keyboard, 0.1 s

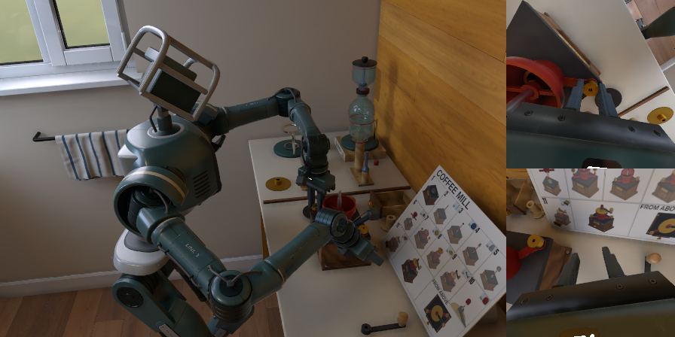R 264 819 933, 58 77 28, 46 -1 -89, 43. L 143 813 1165, 0 100 0, -64 0 77, 26. Base. Camera 933, -3 50 87, 100 6 0

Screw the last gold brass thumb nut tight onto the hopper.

L> e12 x10
